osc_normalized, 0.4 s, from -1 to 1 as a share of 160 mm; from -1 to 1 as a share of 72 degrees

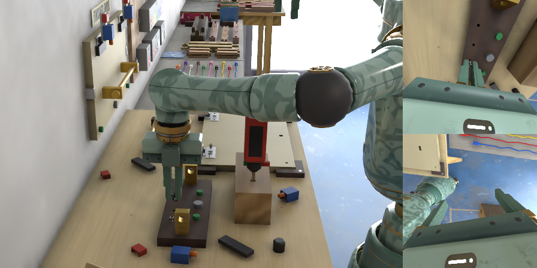R 438 -344 281, -1 1 -100, 57 -82 -1, 110. L 495 456 59, 0 0 -100, -97 -25 0, 8. Base. Camera 127 1382 593, 29 -88 -38, -95 -32 0

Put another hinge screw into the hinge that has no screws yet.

[0.000, 0.000, 0.000, 0.000, 0.000, 0.000, -1.00, 0.061, -0.435, 0.218, 0.000, 0.000, 0.000, 1.00, 0.000, 0.000, 0.000]
